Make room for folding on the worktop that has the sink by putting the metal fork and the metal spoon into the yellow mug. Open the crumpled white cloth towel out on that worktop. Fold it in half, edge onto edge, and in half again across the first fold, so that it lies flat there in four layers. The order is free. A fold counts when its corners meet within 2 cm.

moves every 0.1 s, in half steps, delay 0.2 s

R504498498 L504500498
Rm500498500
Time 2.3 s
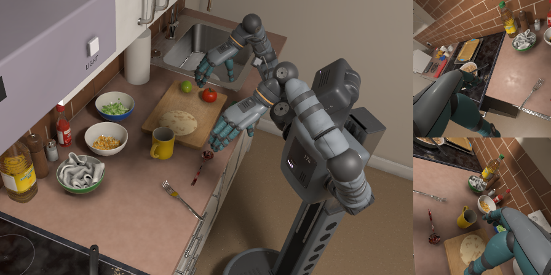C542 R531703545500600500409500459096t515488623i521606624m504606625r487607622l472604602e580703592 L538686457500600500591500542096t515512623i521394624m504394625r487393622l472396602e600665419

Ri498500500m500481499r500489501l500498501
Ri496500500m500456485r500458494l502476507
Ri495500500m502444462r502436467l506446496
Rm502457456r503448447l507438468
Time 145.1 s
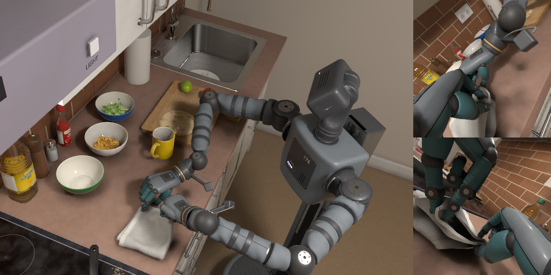C542 R484769456454582466434443452003t515532624i516558626m506543574r490540566l479540560e531730551 L506760444485597521557526422000t515461625i516446626m506455563r490457556l478458551e587730394

Rt500505500i501494499
Rt500505500i501493498
Rt500507500
Rt500505499i500495499
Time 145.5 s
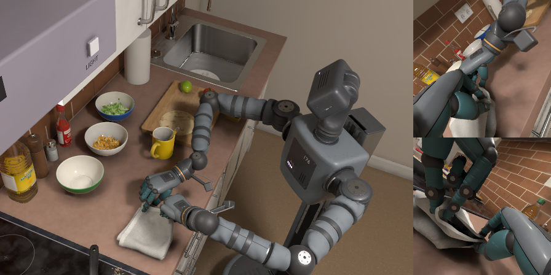C542 R484769456454582466434443452000t515535625i517554626m506543574r490540566l479540560e531730551 L506760444485597521557526422000t515461625i516446626m506455563r490457556l478458551e587730394

Rt500512496i501488496m500500499r500500498l500500499
Rt501519493i503480492m501500497r500500497l500500497
Rt502522492i504479491
Rt502523492m500500497r500500497
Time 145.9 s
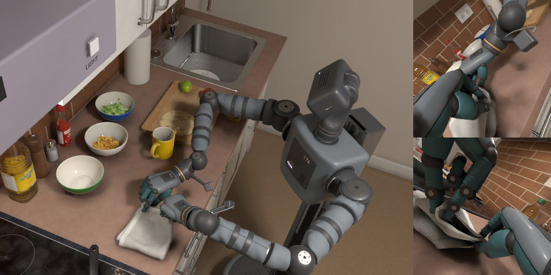C542 R484769456454582466434443452000t515535626i516553626m506543574r490540566l479540559e531730551 L506760444485597521557526422000t515461625i516446626m506455563r490457556l478458551e587730394

Rt501524491i503480491m500500497r500500497l501501498
Rt502523492m500500497l501501498
Rm500500497r500500497l501501498
Rm500500497l500500498
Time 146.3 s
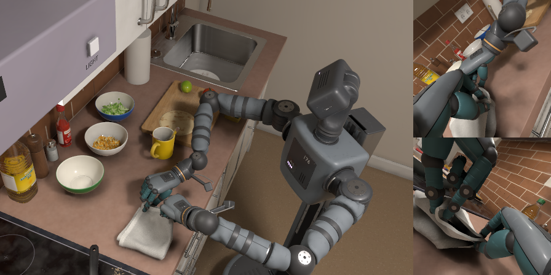C542 R484769456454582466434443452000t515536625i517552626m506543569r490540561l479540555e531730551 L506760444485597521557526422000t515461625i516446626m506455563r490457556l478458551e587730394

R502496499m500500497r500501497l500500498 L504498500
R501486497m500500497l500500498 L504490500501496502500
R500472496m500500497r500501498l500500498 L505478497501494502500
R498456492m500501498l500501498 L507466496502492504500
R495446491500502500500r499501498 L506460494504488503500
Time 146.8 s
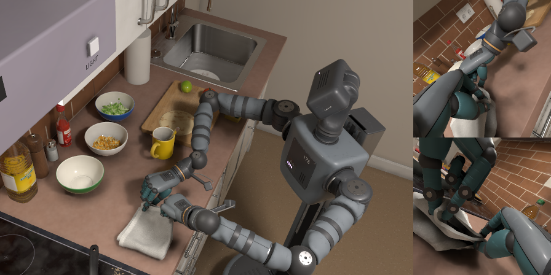C542 R483767456454582466434443452000t515536625i517552626m506543565r490541558l479541553e531730551 L506759444484596521559527423000t515461625i516446626m506455563r490457556l478458551e587730394

R494442489m500501499 L506458494504486503500
R495444491r500501499 L507458496504486503500
R496442493r500502499 L507454496502488504500
R497436495502498499500 L508448498502488504500
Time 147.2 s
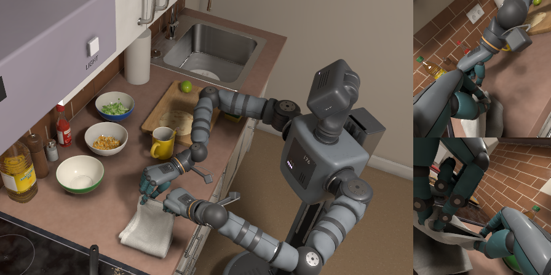C542 R482755454454582466433443452000t515536625i517552626m506544563r490542556l478542551e530724549 L506750443480596522565530430000t515461625i516446626m506455563r490457556l478458551e590726391

R498432501504494498500e501450497 L510442501503490501500e503464494
R501428506503490496500e502466499 L509438504503492501500e502464499
R501424511503490496500e508456511 L510434506502492504500
R499428512503488496500e510444506 L509434509501492502500
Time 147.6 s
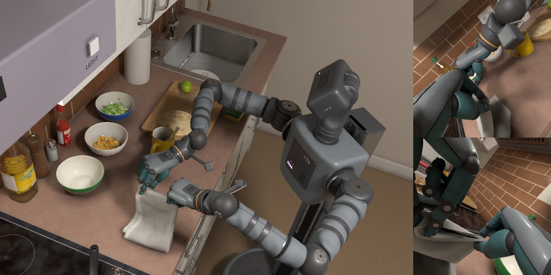C542 R481741453456583466434444449000t516536625i517552626m506545563r490543556l478542551e530716549 L507738442477595522570532436000t514461625i516446626m506455563r490457556l478458551e592720389

R499424512503488496500 L511432508501492502500
R502428512503488496500 L511434508501492502500
R504430516504490498500 L511436512501492502500
R503432519502492499500 L511436517501494502500
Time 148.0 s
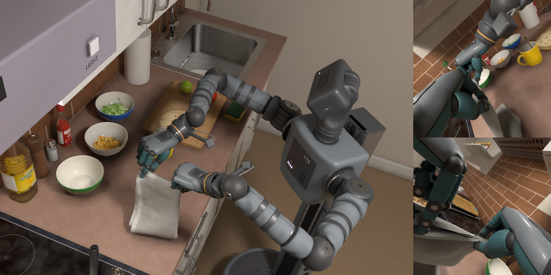C542 R481725455462585464438447442000t516536625i517552626m506545563r490543556l478542551e532706552 L509723444473594521573534441000t514461625i516446626m506455563r490457556l478458551e592712389

R505436522502492499500 L514438517500494500500
R506440524502492499500 L514440517500494500500
R506440524502492499500 L513440520500496500500e494460519
R505440522502494499500 L515442519500496500500
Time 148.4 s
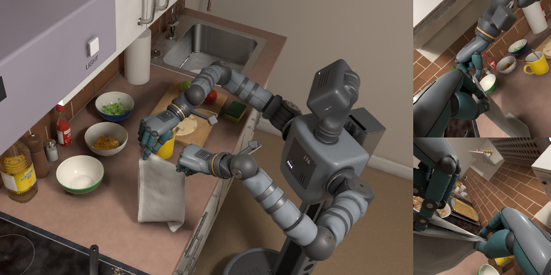C542 R483710459465586462442449437000t516536625i517552626m506545563r490543556l478542551e535700554 L510709448472594520576535445000t514461625i516445626m506455563r490457556l478458551e591705392

R505450518502496499500 L513452516500496500500
R503464514502496499500 L510462510500496500500
R500482509 L506480503
R499496503500500500500 L504494500
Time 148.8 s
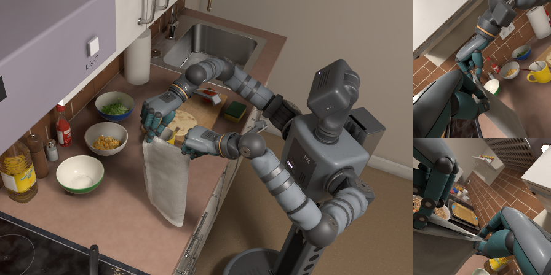C542 R484698463468586461445450434000t516536626i517552626m506545563r490543556l478542551e536696554 L512698452471594520578535448000t514461625i516445626m506455563r490457556l478458551e591696396

R498502501
hold
hold
hold
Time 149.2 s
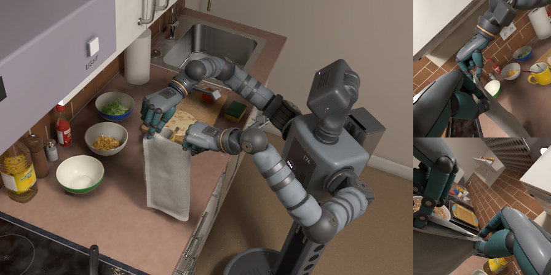C542 R484696463468586461445450433000t516536626i517552626m506545563r490543556l478542551e537696554 L512696452471594519578535448000t514461625i516445626m506455563r490457556l478458551e590695397

L505502497
hold
hold
hold
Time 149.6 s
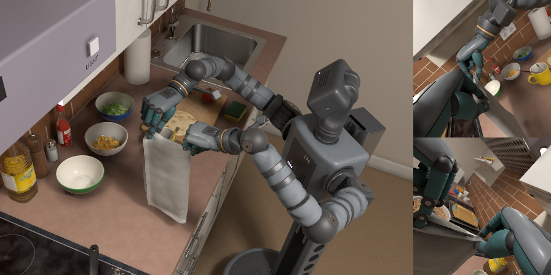C542 R484696463468586461445450433000t516536626i517552626m506545563r490543556l478542551e537696554 L512696452471594519578535448000t514461625i516445626m506455563r490457556l478458551e590695397

hold
hold
hold
hold
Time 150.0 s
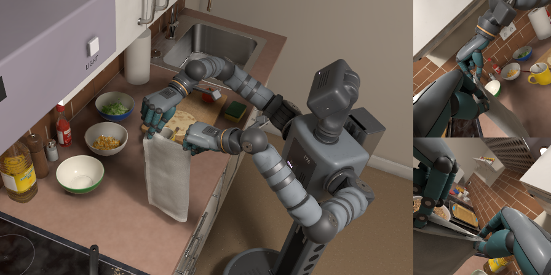C542 R484696463468586461445450433000t516536626i517552626m506545563r490543556l478542551e537696554 L512696452471594519578535448000t514461625i516445626m506455563r490457556l478458551e590695397

hold
hold
hold
hold
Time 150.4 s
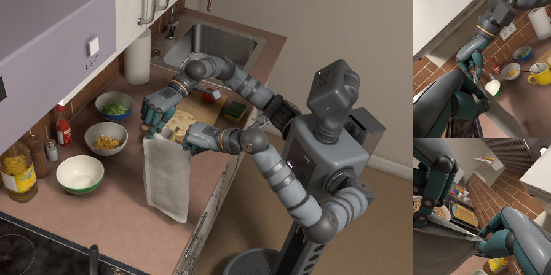C542 R484696463468586461445450433000t516536626i517552626m506545563r490543556l478542551e537696554 L512696452471594519578535448000t514461625i516445626m506455563r490457556l478458551e590695397

hold
hold
hold
hold
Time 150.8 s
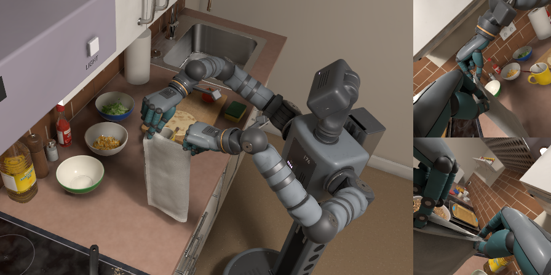C542 R484696463468586461445450433000t516536626i517552626m506545563r490543556l478542551e537696554 L512696452471594519578535448000t514461625i516445626m506455563r490457556l478458551e590695397

hold
hold
hold
hold
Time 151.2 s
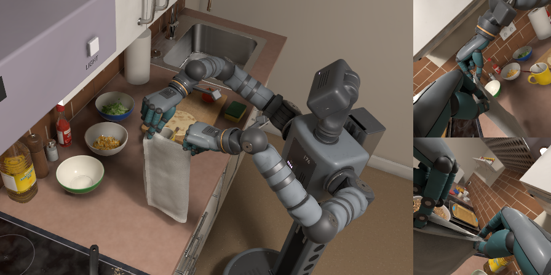C542 R484696463468586461445450433000t516536626i517552626m506545563r490543556l478542551e537696554 L512696452471594519578535448000t514461625i516445626m506455563r490457556l478458551e590695397

hold
hold
hold
hold
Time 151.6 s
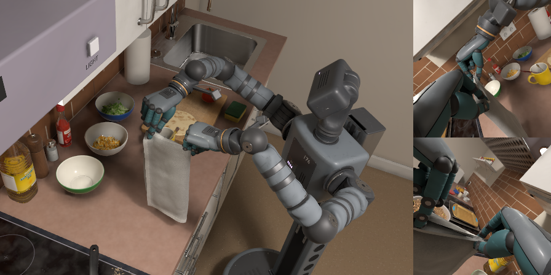C542 R484696463468586461445450433000t516536626i517552626m506545563r490543556l478542551e537696554 L512696452471594519578535448000t514461625i516445626m506455563r490457556l478458551e590695397

hold
hold
hold
hold
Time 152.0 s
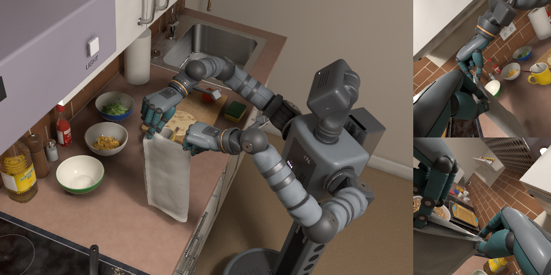C542 R484696463468586461445450433000t516536626i517552626m506545563r490543556l478542551e537696554 L512696452471594519578535448000t514461625i516445626m506455563r490457556l478458551e590695397

R497512504 L503514496508500494500
R496522502 L499526494518500488500
R491530496e496506497 L494536489522500486500
R487534489 L492540481522500486500
R487532475500502500500 L490538469516500491500
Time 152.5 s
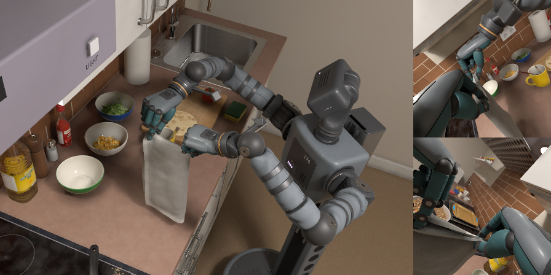C542 R484698464468586461445450433000t516536626i517552626m506545563r490543556l478542551e537697555 L512698452475593526580535450000t514461625i516445626m506455563r490457556l478458551e590697396

R486530465 L490534460509500495500
R483528459500504500500 L489532454506500499500
R482530458 L488532452504500500500
R483534455501504502500 L488536452504500503500
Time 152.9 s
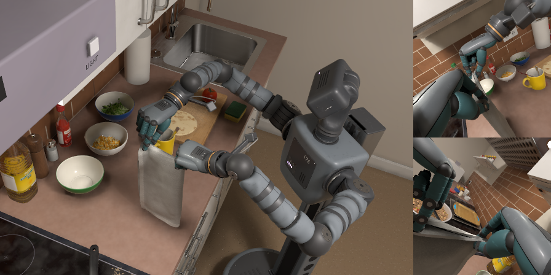C542 R481704458468586461445450433000t516536626i517552626m506545563r490543556l478542551e535697552 L509706447481591537582535455000t514461625i516445626m506455563r490457556l478458551e589705393

R481540456 L488540452502498504500
R481546456500506500500 L488546452498498505500
R484554457 L488552452496498509500e511528487
R484556457500506500500 L490554451496496509500
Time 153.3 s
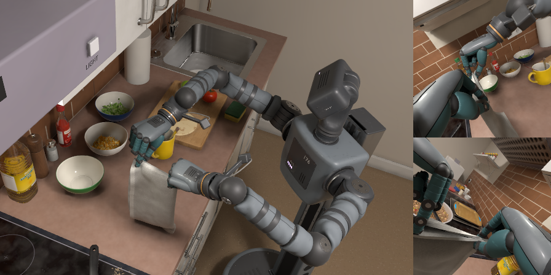C542 R477711448467586461444450434000t516536626i517552626m506545563r490543556l478542551e532699543 L505713437479590539582538457000t514461625i516445626m506455563r490457556l478458551e591711391

R483556455500508500500 L490554451496496509500
R483558455e489518442 L488554452496498509500
R484558457500506500500 L489556454496498509500
R484556457501508502500 L489554454496496509500
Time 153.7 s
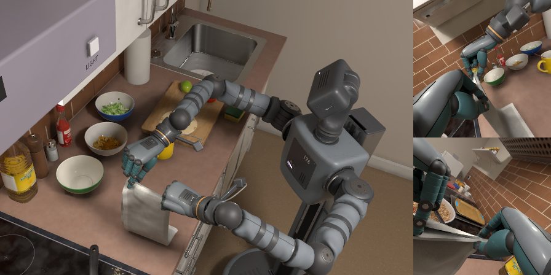C542 R473722438466587463441450437000t516536626i517552626m506545563r490543556l478542551e529702534 L502724427472589537580542457000t514460625i516445626m506455563r490457556l478458551e594717388

R484556458 L490554456494496510500
R486556462500506500500 L492554459492496511500
R486556466500508500500 L492552464491496512500
R490548473 L494544472491496512500
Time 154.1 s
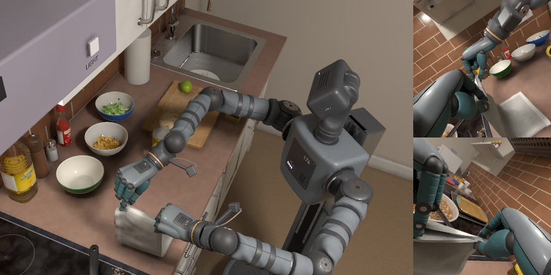C542 R470733428465587464439450439000t516536626i517552626m506545563r490543556l478542551e528707522 L498735417466588533578547458000t514460625i516445626m506455563r490457556l478458551e595725387

R493538483500504500500 L498534479491498509500
R497522495500504500500 L501520488494498506500
R501510502
L504504500498500501500
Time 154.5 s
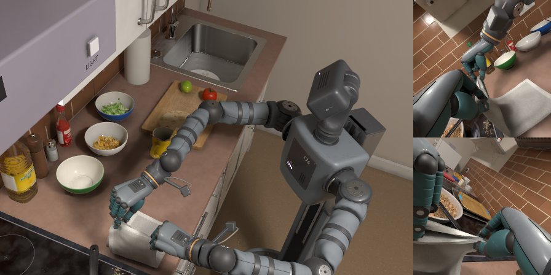C542 R467743421464587466437450441000t516536625i517552626m506545563r490543556l478542551e528712514 L496744410458586527575550456000t514460625i516445626m506455563r490457556l478458551e597730387

hold
hold
R506508520498504501500 L508506514496500497500
R512512535498506501500 L513510529494500497500
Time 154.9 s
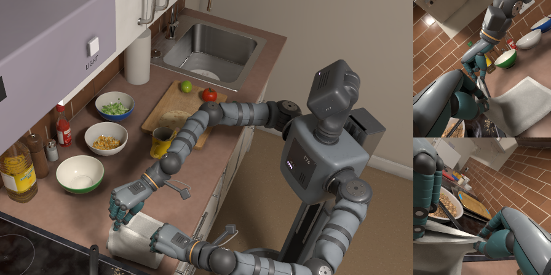C542 R467744420464587466436450441000t516536625i517552626m506545563r490543556l478542551e528713513 L496745409456586526574551456000t514460625i516445626m506455563r490457556l478458551e597731387

R518518550498506501500 L521512543491500496500
R522522558499508503500 L523518551489500492500e508484494
R523530560499510503500 L524526553486500491500e503486496
R521538557498508501500 L523532551485500492500e500496500
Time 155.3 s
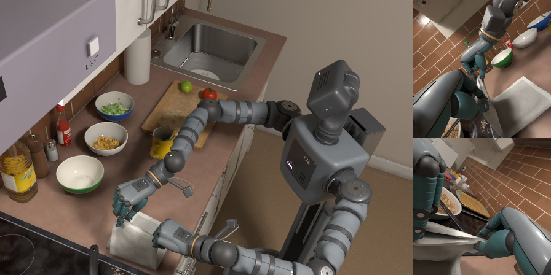C542 R469745426462586466435449444000t516536625i517552626m506545563r490543556l478542551e527714520 L498746414458588523575547454000t514460625i516445626m506455563r490457556l478458551e599730386

R519542553498508501500 L521538548486502494500e495500503
R517542548498508501500 L519542544486502494500
R514542543498506501500e504522532 L519542540487502493500
R513542536499506503500 L516540534488502495500
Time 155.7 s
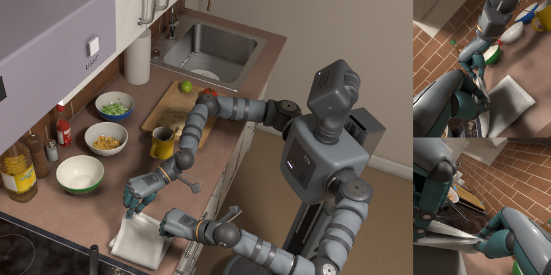C542 R474752438458585467433447448000t516536625i517552626m506545563r490543556l478542551e527720532 L502753425463592514577538449000t514460625i516445626m506455563r490457556l478458551e600728385

R513540532499506503500 L515540528488502495500
R511538528499506503500 L515538524491502496500
R509536525499504503500 L514536522492502498500
R506532524 L513534520494502497500
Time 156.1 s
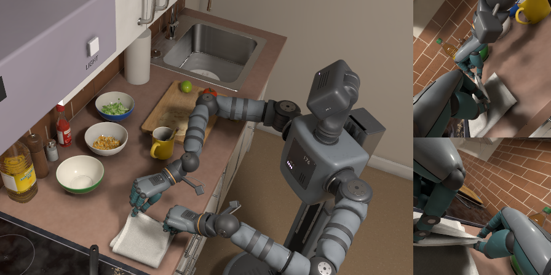C542 R477761445456584468432445451000t516536625i517552626m506545563r490543556l478542551e528725539 L504761433467594506578531445000t514461625i516445626m506455563r490457556l478458551e598729386

R506528520498502501500 L510532515494502497500
R504524516 L509528513
R503514510
R501506506 L507508501
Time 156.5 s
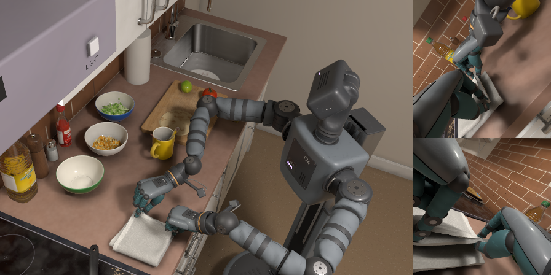C542 R478767449454583468432444453000t516536625i517552626m506545563r490543556l478542551e529730543 L506768437468595502578527443000t514461625i516445626m506455563r490457556l478458551e596731387

R500502504
hold
L505504502
R499500507 L508506502
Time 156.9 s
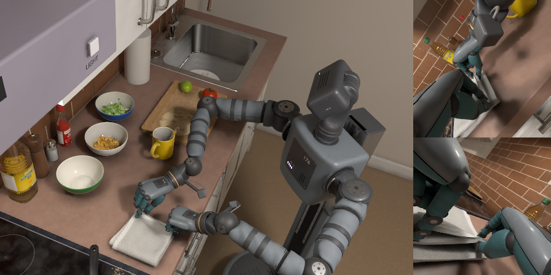C542 R479769450454583468432444453000t516536625i517552626m506545563r490543556l478542551e529731543 L506769437468595501577527443000t514461625i516445626m506455563r490457556l478458551e596732387

R499500510 L510506506
R499502512 L510506506
R498502513 L510506506
L511506503
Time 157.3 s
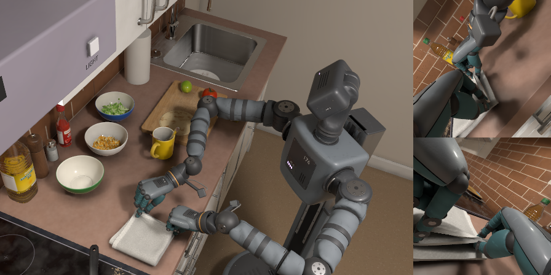C542 R479769451454583468432444453000t516536625i517552626m506545563r490543556l478542551e529731544 L507769438468595501577527443000t514461625i516445626m506455563r490457556l478458551e596732387

R498500508
hold
L506506499
hold
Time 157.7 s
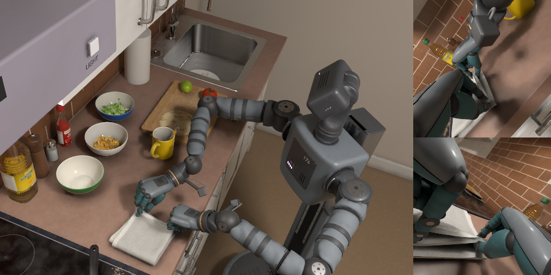C542 R479769452455583468432444453000t516536625i517552626m506545563r490543556l478542551e530731545 L507770439468595501577527443000t514460625i516445627m506455563r490457556l478458551e596732387

R498494505
R497486506
R499486510
R499490514
R498494513
